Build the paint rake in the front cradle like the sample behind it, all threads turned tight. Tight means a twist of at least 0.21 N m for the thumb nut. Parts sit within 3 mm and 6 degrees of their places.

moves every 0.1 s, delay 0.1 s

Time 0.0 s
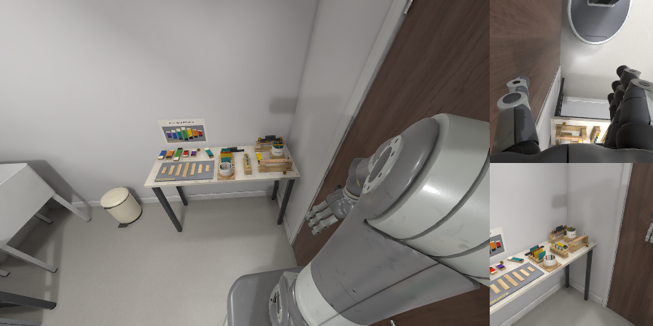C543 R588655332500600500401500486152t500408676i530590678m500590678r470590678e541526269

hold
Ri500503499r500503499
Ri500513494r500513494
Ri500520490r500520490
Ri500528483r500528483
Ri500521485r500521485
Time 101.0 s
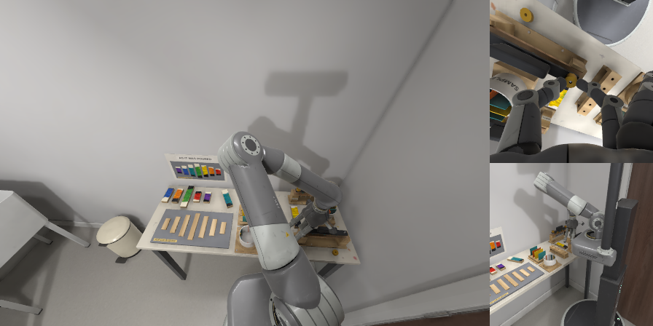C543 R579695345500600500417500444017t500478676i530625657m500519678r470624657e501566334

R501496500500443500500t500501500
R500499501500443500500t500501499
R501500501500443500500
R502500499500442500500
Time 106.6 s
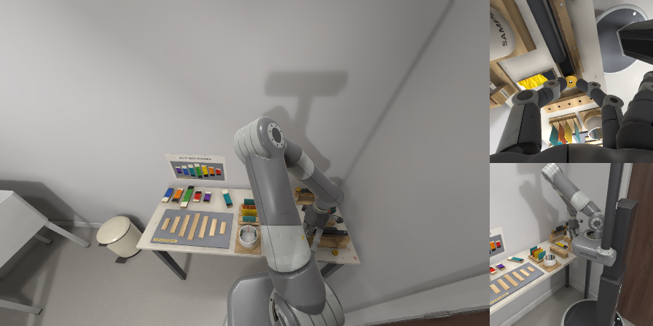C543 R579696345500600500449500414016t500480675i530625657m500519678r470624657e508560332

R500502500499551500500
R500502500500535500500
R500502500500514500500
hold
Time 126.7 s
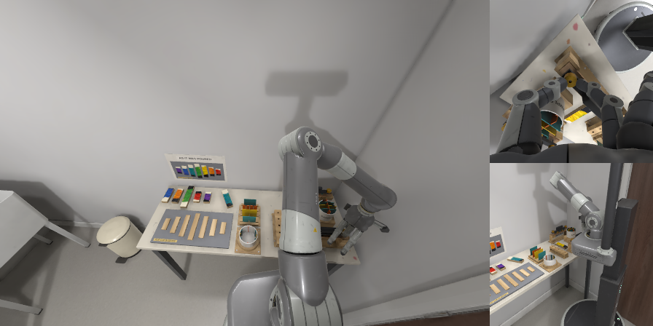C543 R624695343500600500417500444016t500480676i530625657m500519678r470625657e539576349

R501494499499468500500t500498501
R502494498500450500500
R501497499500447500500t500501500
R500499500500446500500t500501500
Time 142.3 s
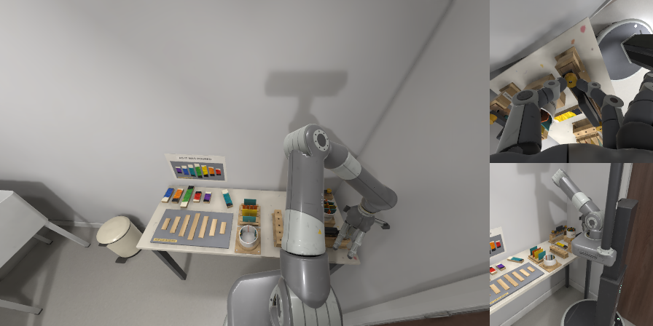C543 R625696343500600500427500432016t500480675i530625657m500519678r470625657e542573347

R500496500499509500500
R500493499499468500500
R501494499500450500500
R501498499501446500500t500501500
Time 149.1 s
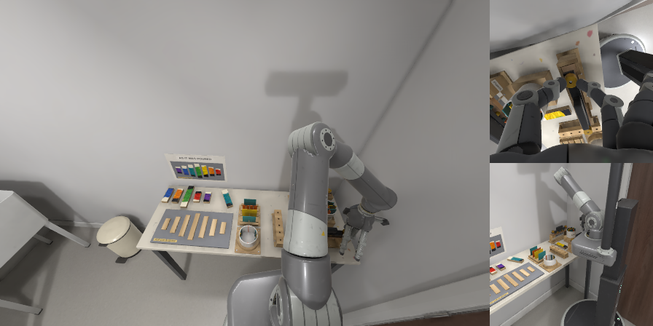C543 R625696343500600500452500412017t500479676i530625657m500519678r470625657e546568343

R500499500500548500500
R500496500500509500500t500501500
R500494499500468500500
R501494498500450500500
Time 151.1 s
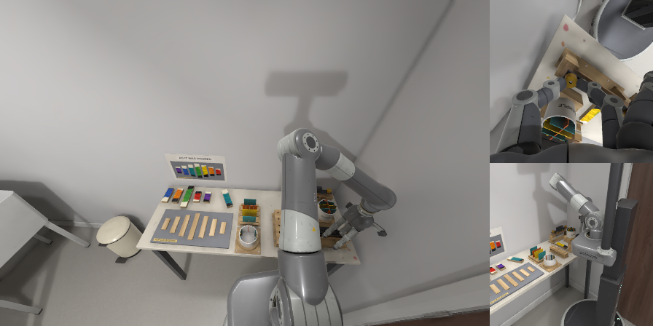C543 R625696343500600500411500455018t500479676i530625657m500519678r470625657e540577349

Rm500498499
Rt500496500m500503499
R500501500500500500500t500491500m500507499
R501500500500498500500t500490500m500508499
R501499500500496500500m500506500
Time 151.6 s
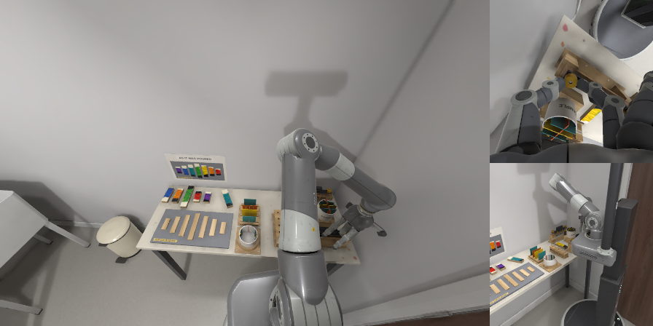C543 R625696343500600500411500454027t500474676i530625657m500523677r470625657e540577349

R501499500500491500500t500499500m500502501
R501499500500474500500
R500499500500457500500t500502500
R500499500500450500500m500499500
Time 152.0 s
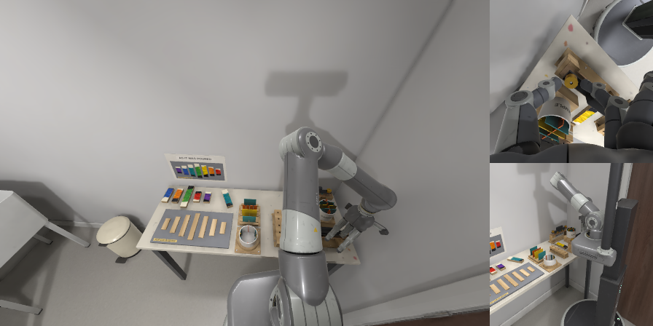C543 R625696343500600500423500436034t500470676i530625657m500527678r470625657e542574347

R500500500500449500500t500501500
R500500500500449500500
R500500500500449500500
R500499499500450501500
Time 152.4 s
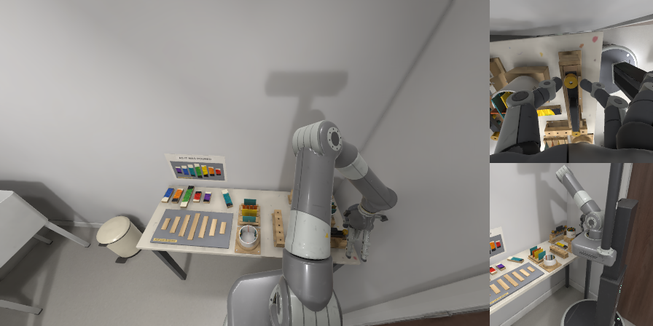C543 R625696343500600500501500400032t500471676i530625657m500527678r470625657e551562337

R500500500500454501500
R500505500500471500500
R499510500
R499508500
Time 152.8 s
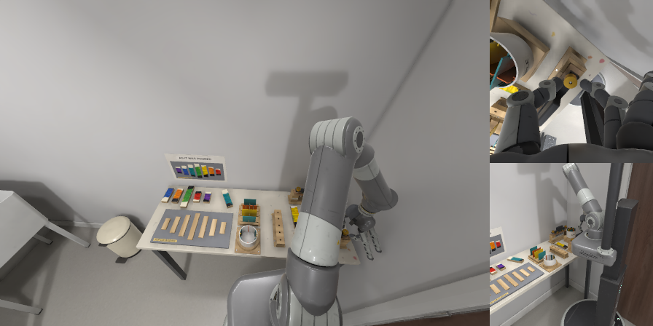C543 R625697343500600500553500415032t500471676i530625657m500527678r470625657e556559334

hold
R500500499500500500500
hold
Rt500504500m500496500
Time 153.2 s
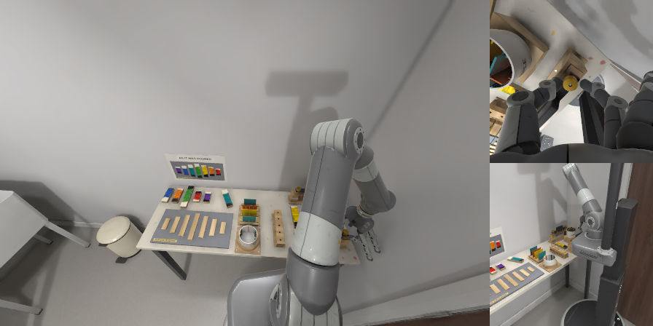C543 R625699343500600500553500415032t500471676i530625657m500527678r470625657e556559334

R500499501t500507500m500493500
Rt500506498i500498502m500491497r500498502
Rt500513495i500494505m500480492r500493506
Rt500521491i500493506m500469485r500493506
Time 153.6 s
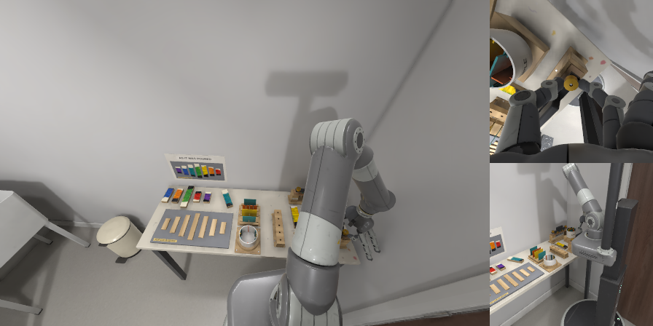C543 R625699343500600500553500415024t500475676i530625657m500522678r470624657e556559334

Rt500522491i500493506m500468485r500492506
Rt500522491i500492506m500467484r500492506
Ri500492506r500492506
R500499500500502500500i500492506r500492505
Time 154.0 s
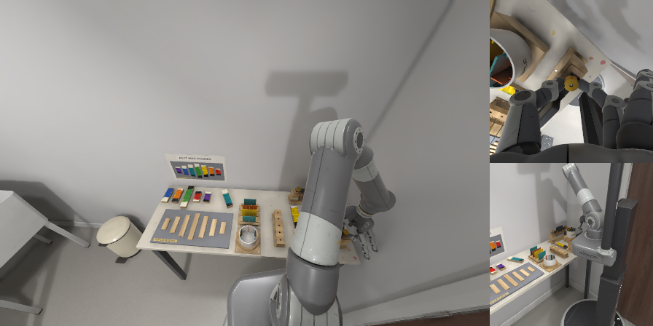C543 R625699343500600500553500415021t500477675i530614666m500521677r470614666e556559334

R500499500500515500500i500492505r500492505
R500500500500528500500i500494504r500492505
R500500501500533500500i500497502r500492505
R500500500500534500500i500497502r500493504
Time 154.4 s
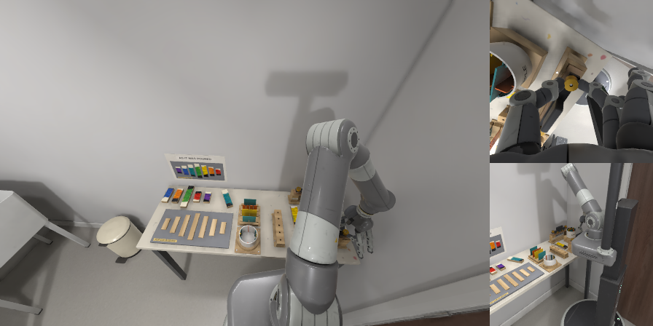C543 R625699343500600500533500406020t500477675i530606671m500520677r470605671e554561336

R500499500500534500500i500498501
R500499500500533500500
R500499500500533499500
R500499500500531499500i500498501r500498501
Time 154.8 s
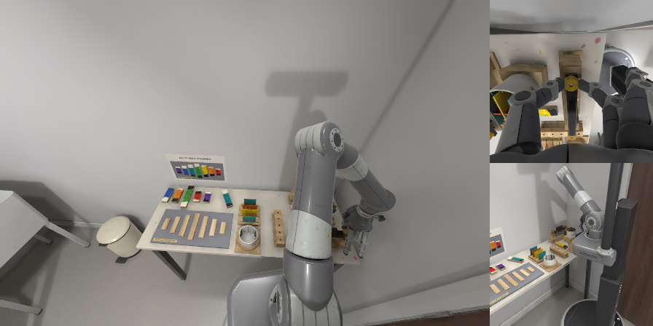C543 R625699343500600500475499403020t500477675i530604673m500521677r470599675e547568343

R501500500500519500500
R501500500
R501499500501501500500i500498501
R500499500
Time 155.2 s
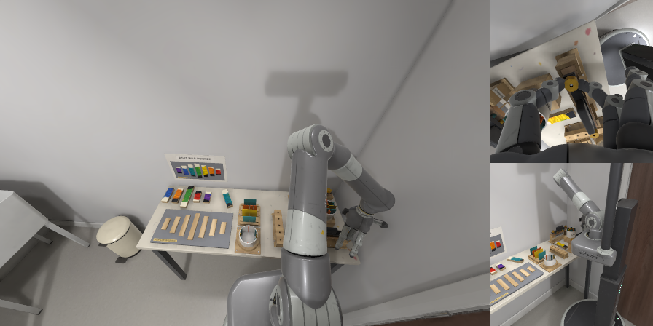C543 R625699343500600499453499412020t500477675i530602673m500521677r470598676e546570344

hold
Rt500516494m500475490
R500499500500499500500t500506498m500491497
R500499499500498500500t500499500i500501500m500501500
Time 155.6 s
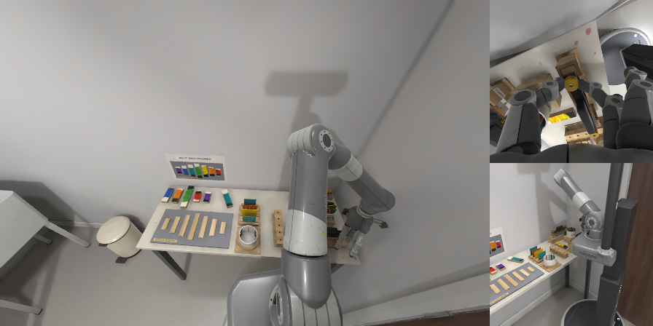C543 R625699343500600500454500411021t500477675i530601674m500521677r470597676e546570344

R500500499500496500500t500498500m500502500
R500500499500492500500t500498500
R500500500500482500500i500499500
R500500500500472500500
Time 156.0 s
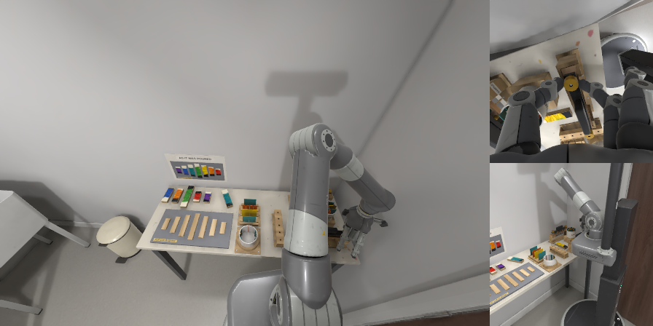C543 R625699343500600500464500407026t500474675i530602674m500523677r470597676e547569343

R499499500500468500500
R499499499500470500500
R500500500500482500500t500500499
R500500500500494500500
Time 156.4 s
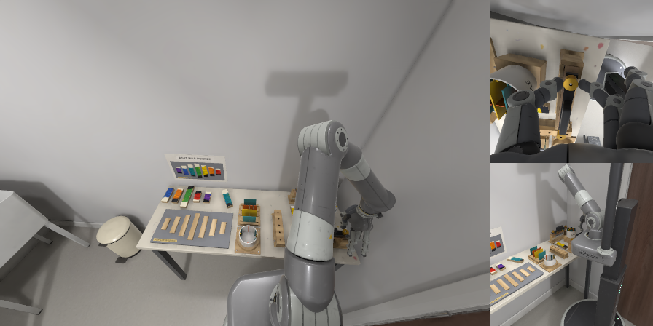C543 R625699343500600500507500400027t500473675i530601674m500523677r470597676e551564339

hold
hold
R500500500t500502501i500523483m500497501r500527481
Rt500508501
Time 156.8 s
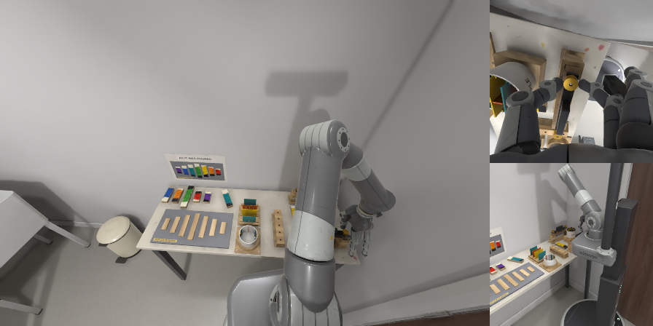C543 R625699343500600500510500400027t500473675i530602673m500523677r470598675e552563339

Rm500496500r500522484
Rt500501499i500506495m500493497r500507494
Rt500509495i500497503m500479491r500497503
Rt500518491i500494505m500468484r500493506
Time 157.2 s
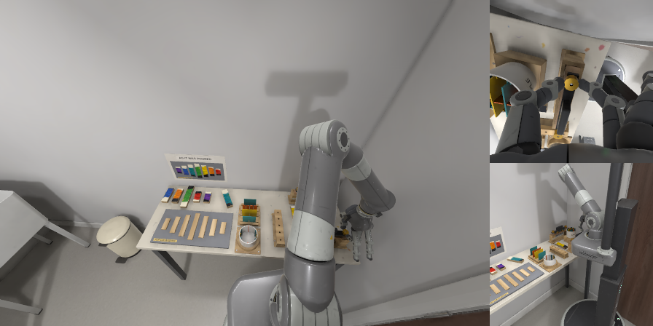C543 R625699343500600500510500400022t500475675i530623658m500521678r470623658e552563339

Rt500521491i500492506m500467484r500492506
R500499501500502500500t500522491i500492506m500467484r500492506
R500499500500510500500i500492506r500492506
R500499500500518500500i500492505r500492505
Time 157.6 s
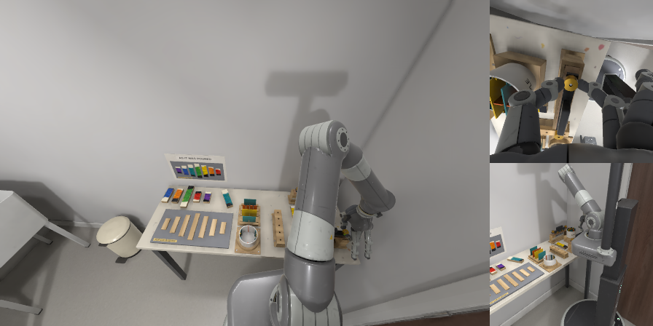C543 R625699343500600500506500400020t500476675i530614665m500520677r470614665e551564339

R500499500500522500500i500492505r500492505
R500500500500521500500i500492505r500492505
R500500500500513500500i500492505r500492505
Ri500492504r500492504
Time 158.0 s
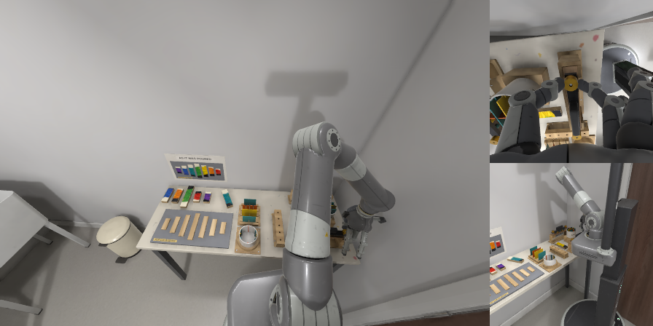C543 R625699343500600500477500403020t500476675i530605671m500520677r470604672e549567342

Ri500492504r500494503
Ri500494503r500495502
R500499500500503500500
R500499500500517500500
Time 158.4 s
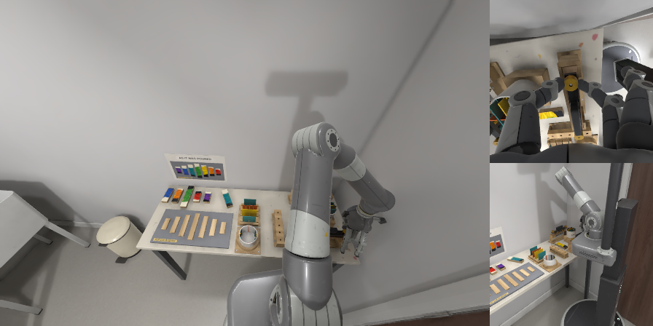C543 R625699343500600500475500403020t500476675i530596676m500520677r470597675e548567342

R500499500500529500500
R500499500500521499500
R500500500500508499500
hold
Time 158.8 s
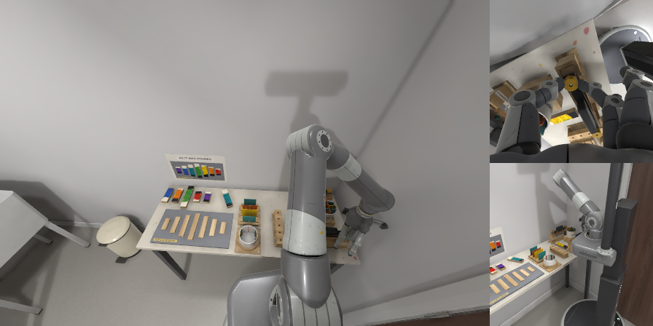C543 R625699343500600500449500414021t500476675i530595676m500520677r470596676e545571345

hold
R500499500500500501500t500511496m500482493
R501499500500498501500t500499500m500499500
R501500500501496500500t500498500m500501500
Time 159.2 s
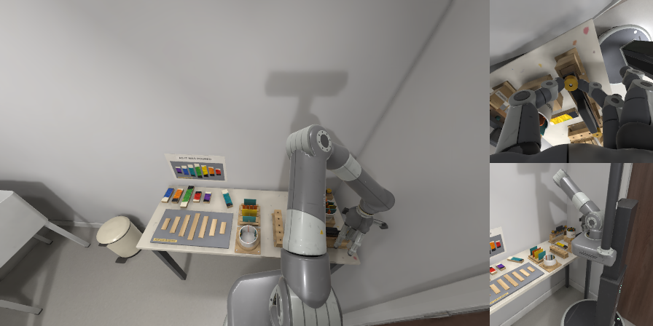C543 R625699343499600499450499413022t500475675i530595676m500521677r470596676e546571345

R500499499501492499500t500498500m500502500
R500500499500480500500
R500500499500468500500t500499500
R500500500500463500500
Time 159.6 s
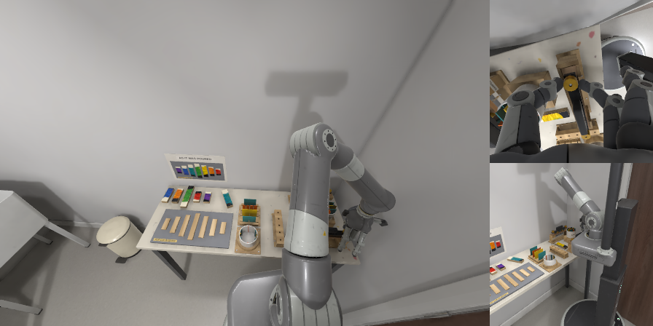C543 R625699343500600500471500404026t500473675i530595676m500523677r470596676e547569343

R500499500500465500500
R500499500500479500500
R500500500
hold
